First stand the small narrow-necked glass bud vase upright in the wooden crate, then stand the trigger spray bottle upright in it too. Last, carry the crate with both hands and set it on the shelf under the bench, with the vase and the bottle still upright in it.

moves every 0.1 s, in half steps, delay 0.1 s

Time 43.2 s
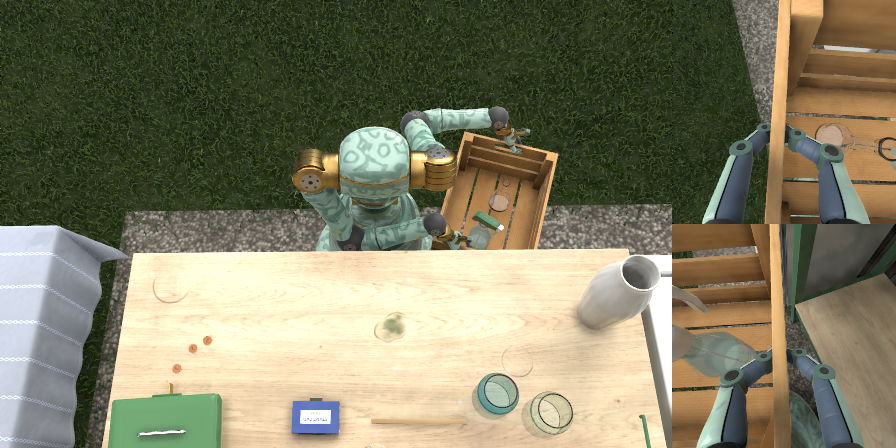C566 R576939418565573478468500405000t500494596i500498594e487924425 L623939505554582482468500405000t500500593i500497596e536900507

hold
L498492504
hold
hold
R500494502 L499494506
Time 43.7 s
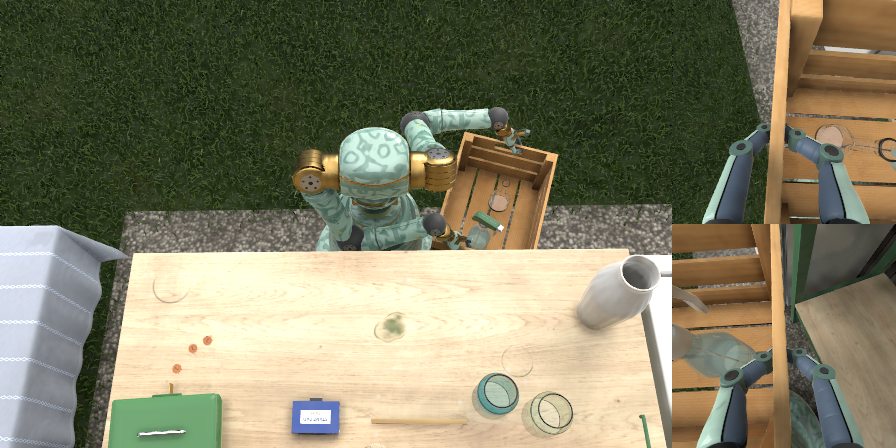C566 R576939418565573478468500405000t500494596i500498594e486924425 L623939505554582482468500405000t500500593i500497596e536900507

R500504502e504512498 L499502506e503496506
R498520504e504530498 L497518506e503506508
R498534502e502542498 L497532506e504518504
R500542502e502544500 L499540506e506524501
R500538502e502544498 L500538504e506526501
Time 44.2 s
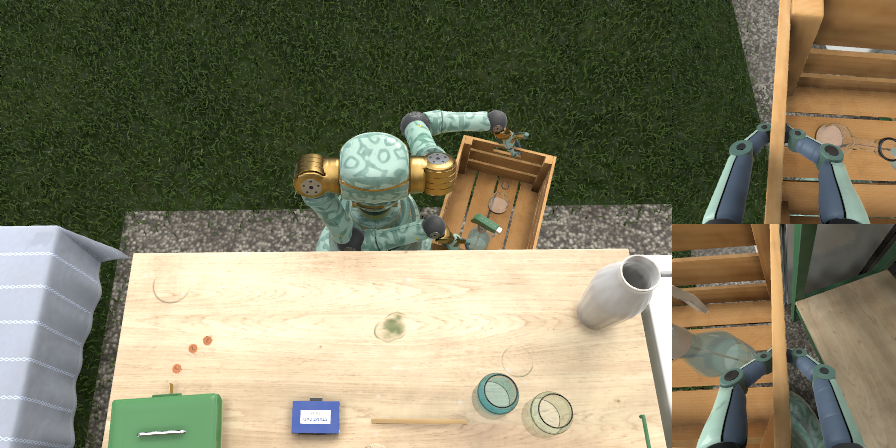C566 R576946418565573478468500405000t500494596i500498594e486932425 L623946505554582482468500405000t500500593i500497596e537904507

R498534504e502544498 L497536506e504526498
R498530504e502542498 L497532506e504524500
R498524502e504540496 L499526506e504520500
R500508502e509534495 L500514504e504512502
Le504504502
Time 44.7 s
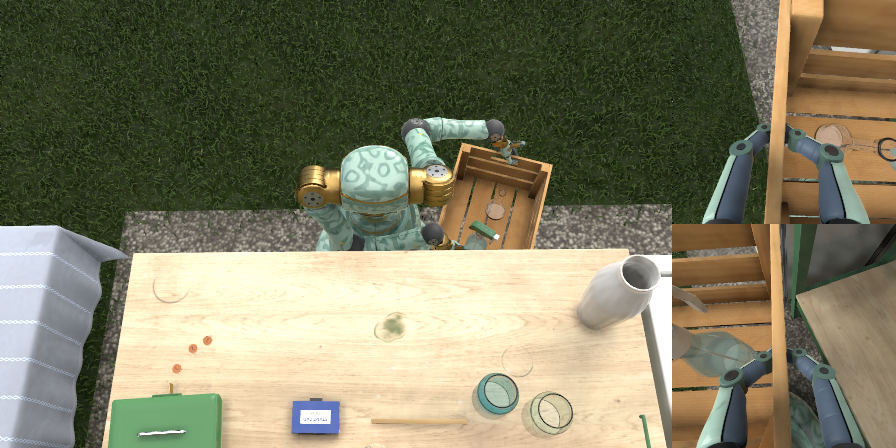C566 R576958418565573478468500405000t500494596i500498594e487944424 L623957505554582482468500405000t500500593i500497596e537911507

hold
hold
L497492506500500500500
hold
R496492500 L500492502
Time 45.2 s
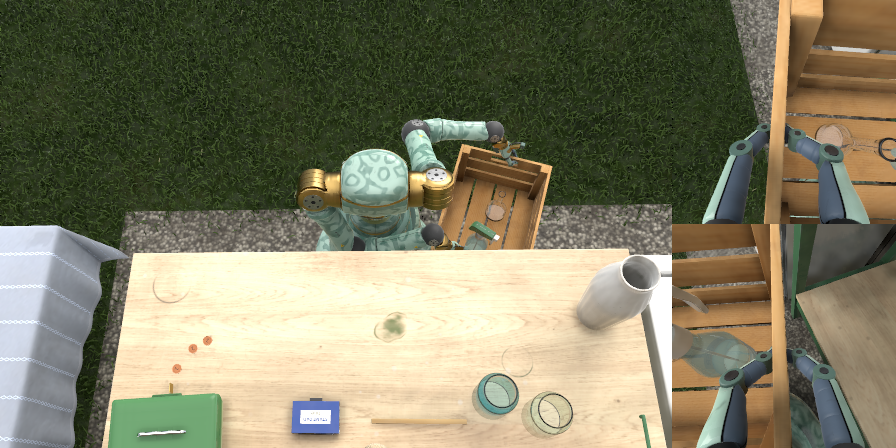C566 R576957418565573478468500405000t500494596i500498594e487944424 L623957505554582482468500405000t500499593i500497596e537911507

R494494495500502498500 L503492494500502498500
R491494489500504498500t500533468 L505494484500506498500
R487496485500506498500 L508496475500508500500
R484496478498508498500 L509498465500508500500
R481498472498510500500 L512500457500510500500
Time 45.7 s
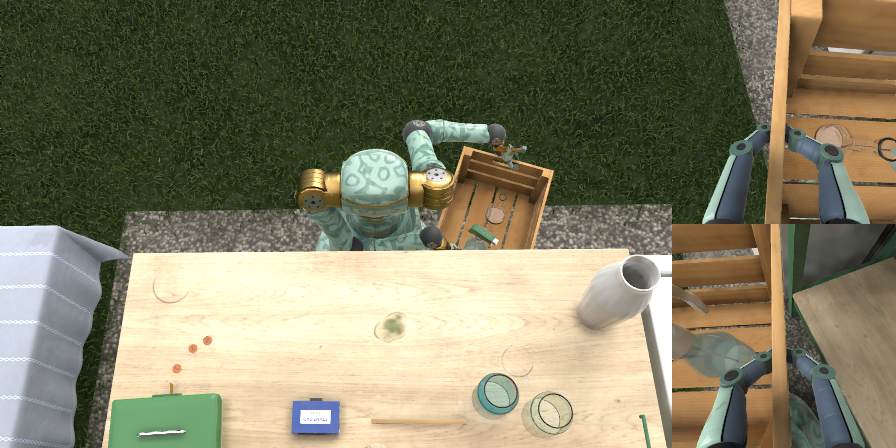C566 R574958415564572475464500407000t500494596i500498594e485944424 L624958500553582479464500407000t500499593i500497596e539912506

R477500468500514500500i500468455 L513502447500512500500
R471500463500516498500 L514502437500516498500
R464502458500516498500e475504490 L513504425500518498500
R460504456500518498500e471504487 L512504417500518500500
R456506454500520498500 L508506410500520500500
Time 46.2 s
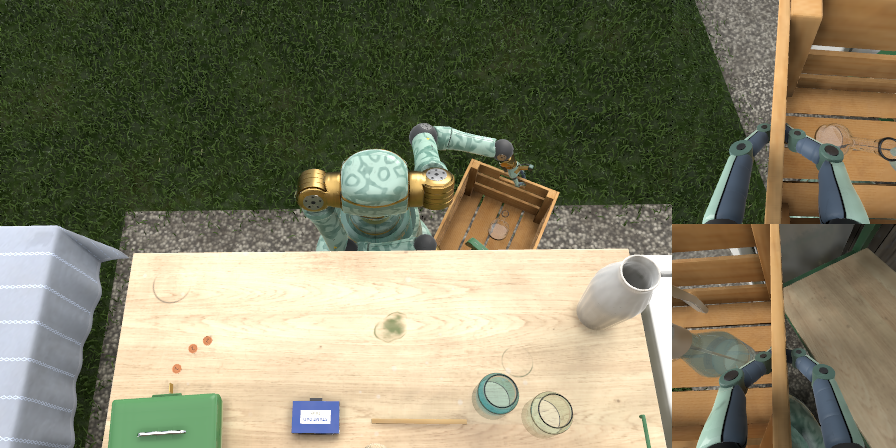C566 R566961405560573467452500413000t500494596i500498594e478946422 L628961481550582472451500413000t500500593i500497596e546916505

R452506453500522500500 L505506408500522498500
R450506457500522500500 L501506408500520498500
R448506459498520498500 L499506407500520500500
R445506461498520498500e464504497 L495506407500522500500
R445506463500520500500e464502497 L491506407500522500500
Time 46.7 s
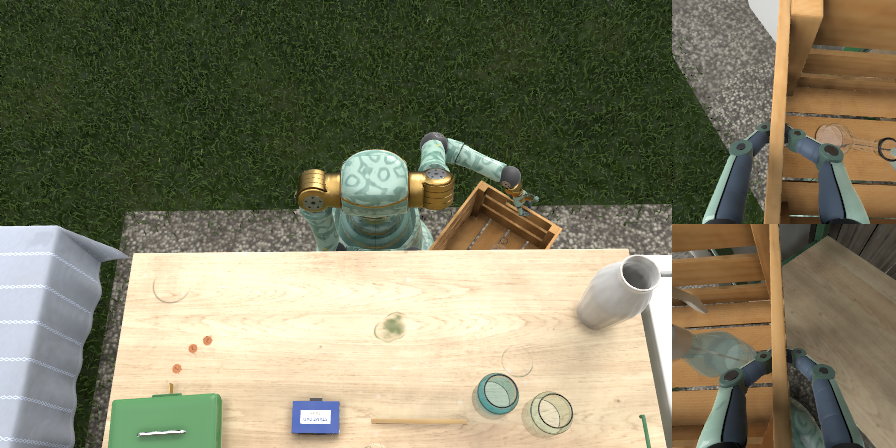C566 R553965392553572455436500424000t500494596i500498594e469948422 L629965455543582463436500424000t500499593i500497596e555923500

R443506463500520500500e466502501 L487508408500520500500
R443506465500520500500e466502503 L482506410500520498500
R441506466500520498500e465500505 L478506410500520498500
R441506470498520498500e465500505 L476506409500520500500
R441508470498520500500e465500505 L474506409500520500500
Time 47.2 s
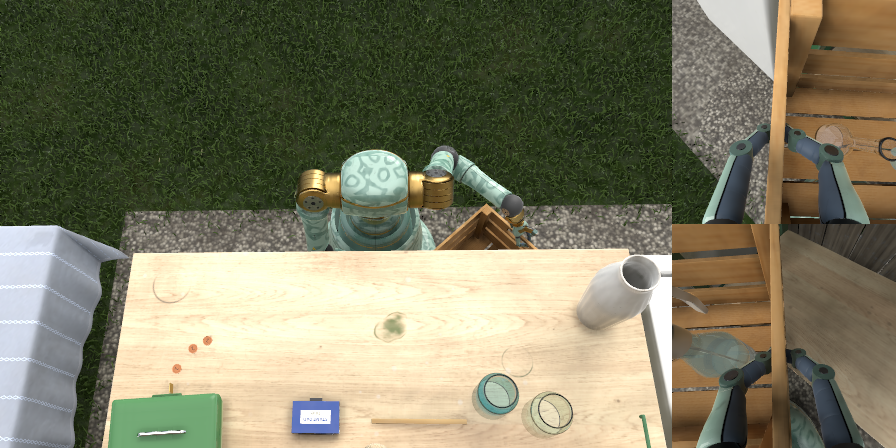C566 R538969382544572447422500437000t500494596i500498594e459948424 L624969430536582455422500437000t500499593i500497596e563932491

R441508470500520500500e467500505 L472506411500520498500
R440506472500520500500e469498507 L468506411500520498500
R440506474500520500500e469496507 L466506412498520500500
R442506474500518498500e469496505 L466506412498520500500
R442506474498518498500e471496505 L464506414500518500500
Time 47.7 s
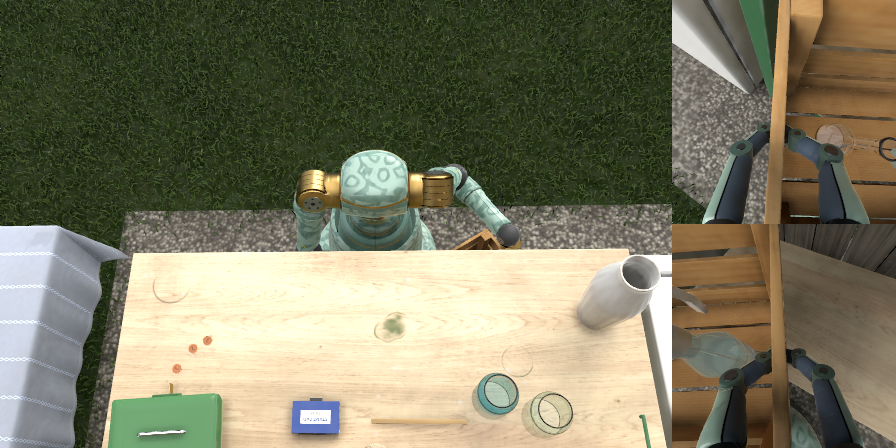C566 R522973373533573439412500453000t500494596i500498594e450948426 L616973405527582449412500452000t500499593i500497596e569939478

R442508474498518500500e473496506 L460506414500518500500
R442508474500518500500e476494504 L458504416500518498500
R442508476500518500500e476494502 L456504415500518498500
R442506476500518500500e476494502 L454504417498518500500
R442506476500516500500e478494502 L451504419498518500500
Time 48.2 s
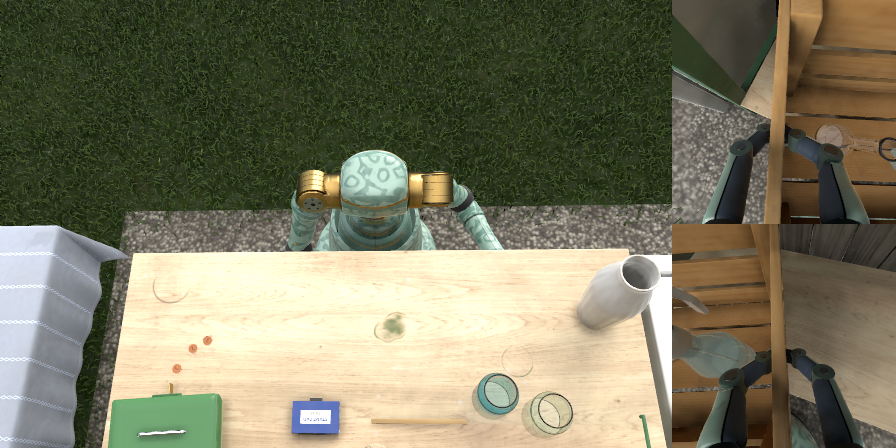C566 R506978365521572434405500470000t500494596i500498594e443946427 L603978379517582446405500469000t500499593i500497596e572945461

R442506476500516500500e478492502 L451504419500518500500
R442506478498516500500e478492502 L449504421500516498500
R442506478498516500500e480492502 L445504423498516498500
R440506480500516500500e480492500 L443504422498516500500
R440506480500516498500e480492500 L441504424500516500500
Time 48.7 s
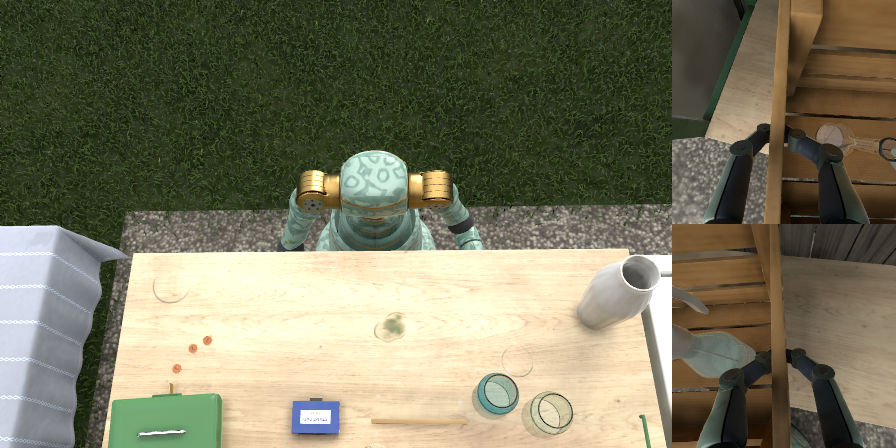C566 R492981359512572432402500483000t500494596i500498594e437945428 L590981359510582444402500482000t500499593i500497596e570948443

R441506482500516498500e482492500 L442502430500516500500
R445506485500514500500e484492499 L446500437498514500500
R451504487500512500500e486492499 L449500445498512498500
R457502492498510500500e488492499 L454500454498512498500
R462502494498508500500 L461500462500510500500
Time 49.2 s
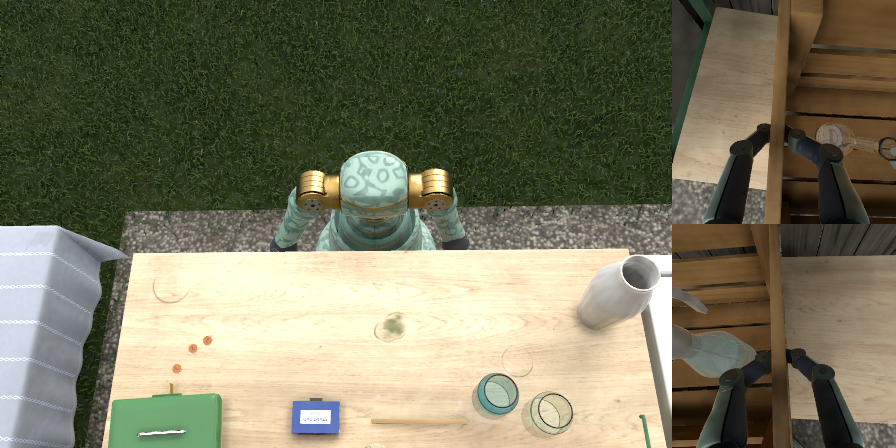C566 R476985353503572431400500496000t500494596i500498594e433943429 L574985341502582443400500496000t500499593i500497596e565947428

R468502495500506500500 L467500471500508500500
R474504498500506500500 L474500477
R480506500 L481502484498504500500
R488508501500502500500 L489504489
R494508501500502500500 L496504496
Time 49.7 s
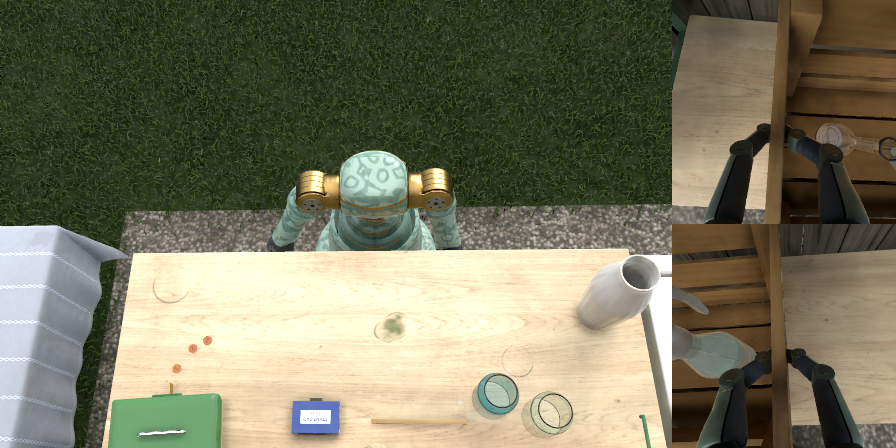C566 R471987352500572431400500500000t500494596i500498594e432942430 L568988335499582443400500501000t500499593i500497596e562946422

R498506504 L500504500
R500504504 L502502500
R500504504 L502502500
R500504504 L502500500
R498502504 L500500502
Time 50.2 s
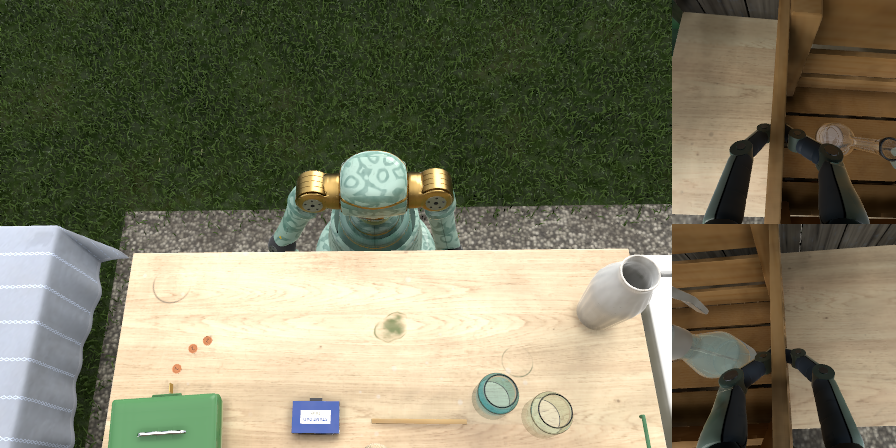C566 R470991352499572431400500501000t500493596i500497594e433943430 L567991334499582443400500501000t500499593i500497596e561946422

R500502502 L502498502
R500502502 L502500502
hold
hold
hold
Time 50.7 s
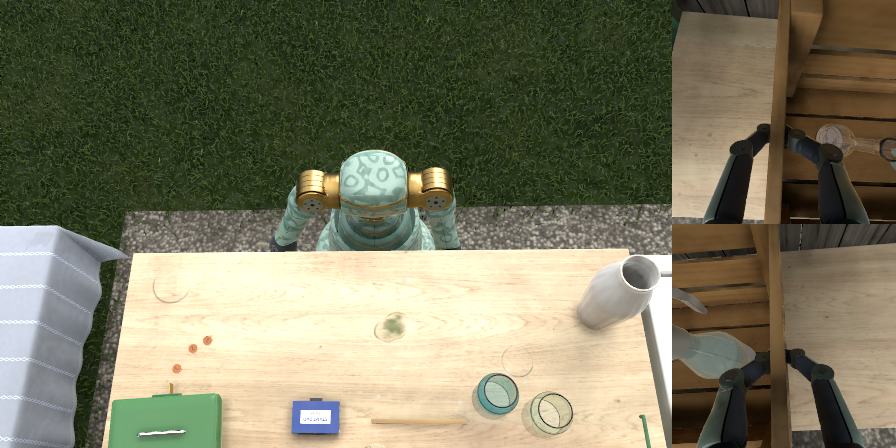C566 R470992352499572431400500501000t500493596i500497593e434943430 L567992334499582442400500501000t500499593i500497596e561946422

R500504500t500532470i500470457 L500504500t500479482i500534463
Rt500526480i500475473 Lt500492495i500516491
R500500502t500505496i500495494 L500500500t500508502i500492500
Rt500486500i500522503 Lt500522504i500481500
Rt500483500i500524503
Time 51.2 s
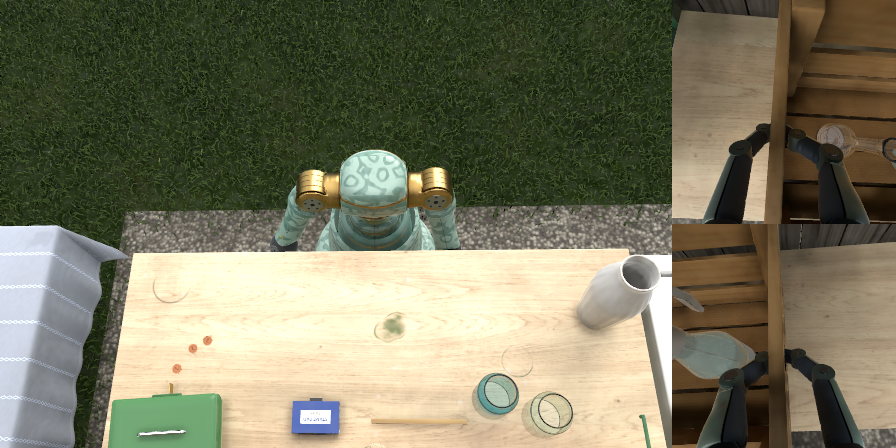C566 R470993352499572431400500501000t500491595i500500593e434943430 L568993334499582442400500501005t500506594i500491597e561946421

Rt500486501 Lt500515502
Lt500506500
Lt500503500
hold
hold
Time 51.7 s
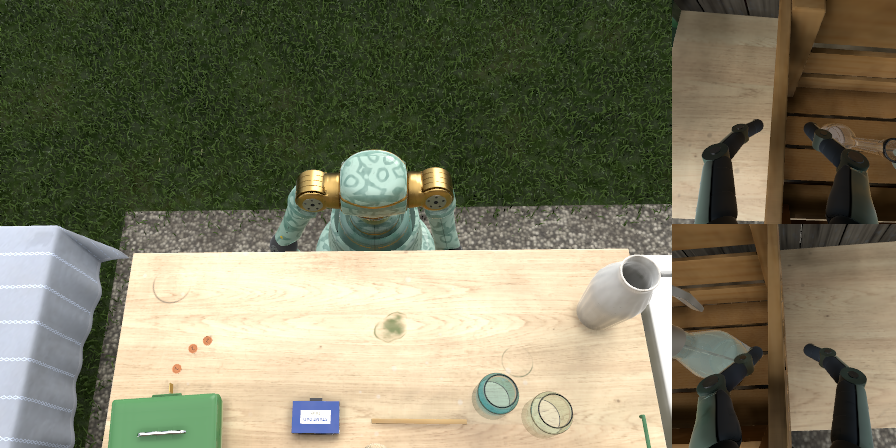C566 R470993352499572431400500501033t500477596i500522596e434943430 L568993334499582443400500501034t500522596i500478597e561946421

R500494502t500494500i500507500 L500494502t500506500i500494500
R499480506t500492500i500509500 L499480506t500508500i500492500
R499462516t500495500i500506500e478490504 L501462514t500505500i500495500
R493448533t500487500i500514500e464484515 L507444531t500513500i500486500
R485442553t500480500i500521500e455480532 L517438550t500520500i500479500
R473452576e447474551 L531452573t500517500
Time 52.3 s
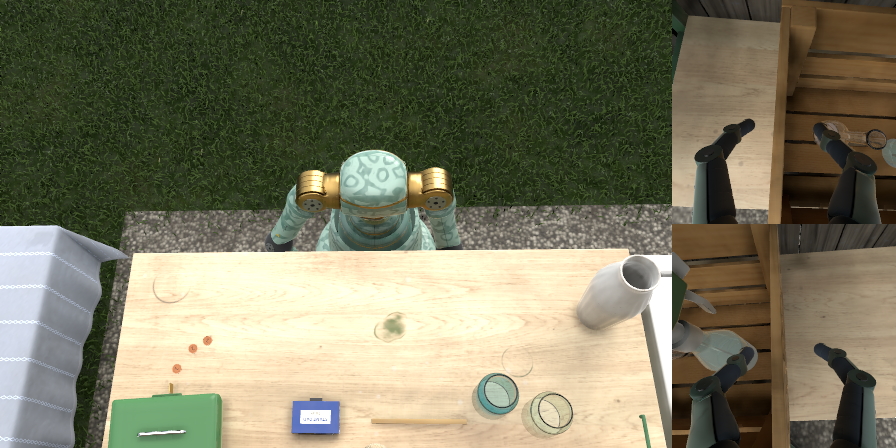C566 R469984357499572431400500501058t500465597i500534597e426940434 L569984339499582443400500501057t500535597i500466598e564948429

R463470591t500490499e447472571 L542470590t500511499
R457480596e459472593 L545480597
R457482596t500499500e472470604 L545482597
R459482591e479464598 L542482590
R464484579e486462587 L539484580
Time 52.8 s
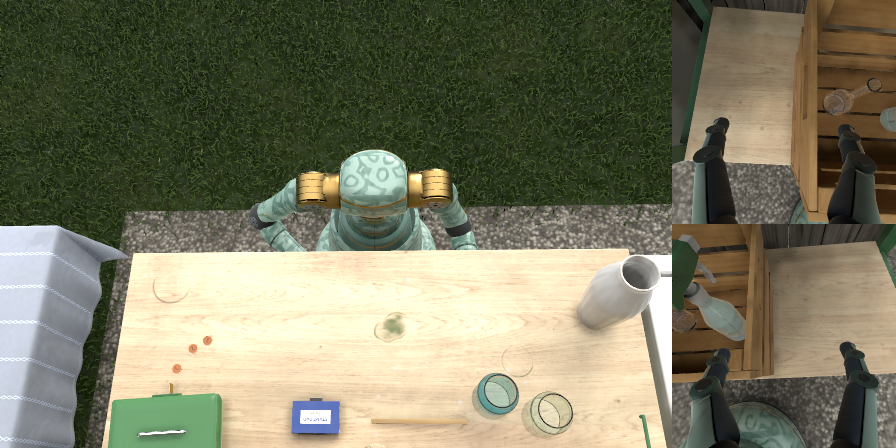C566 R459977382500572431400500501083t500450596i500549596e416931459 L580976364499582443400500501083t500550596i500451597e572947453

R474488560e497468570 L529488559
R482492541e503478551 L518492540
R492496521e504490526 L510498521
Re501498508
hold
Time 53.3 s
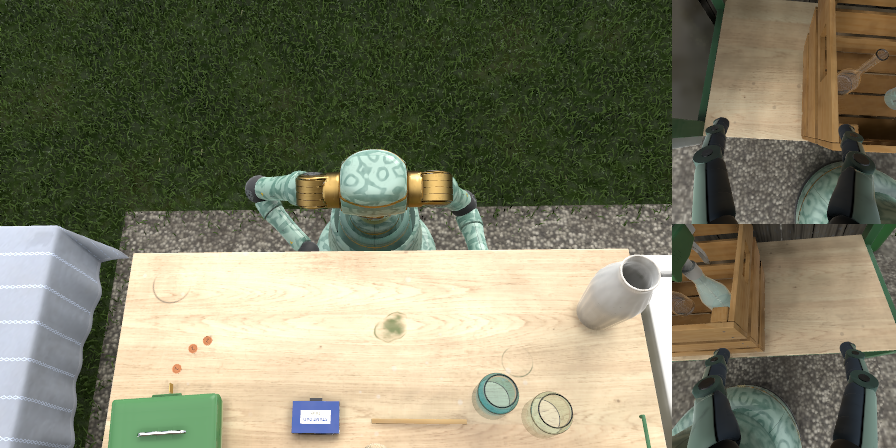C566 R453974393499572431400500501083t500450596i500549596e416926471 L586975375499582443400500501083t500550596i500451597e574944462

hold
hold
hold
L500498500
hold
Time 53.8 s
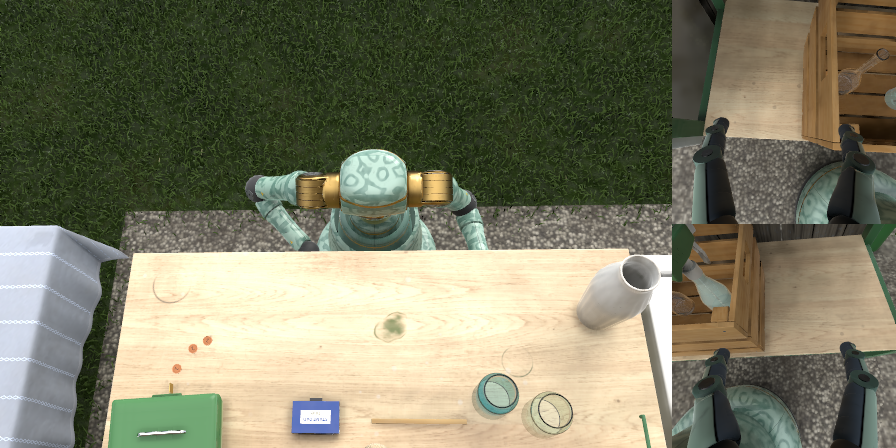C566 R453974393499572431400500501083t500450596i500549596e416926470 L586975375499582443400500501083t500550596i500451597e574944462

hold
hold
hold
hold
hold
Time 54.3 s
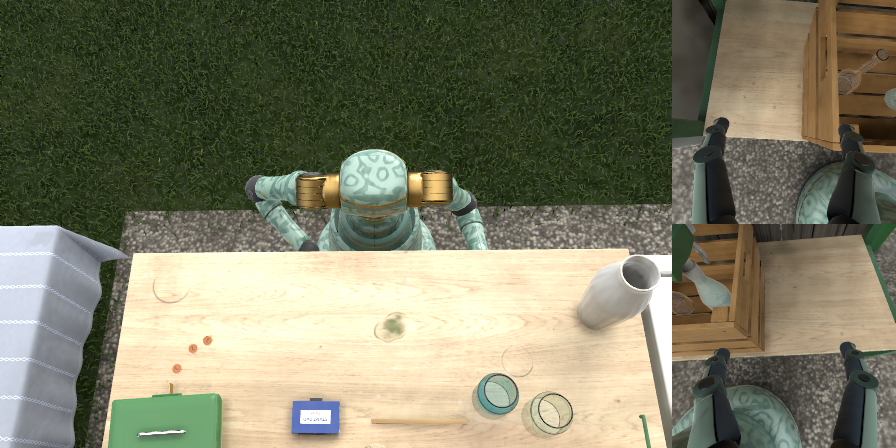C566 R453974393499572431400500501083t500450596i500549596e416926470 L586975375499582443400500501083t500550596i500451597e574944462

done
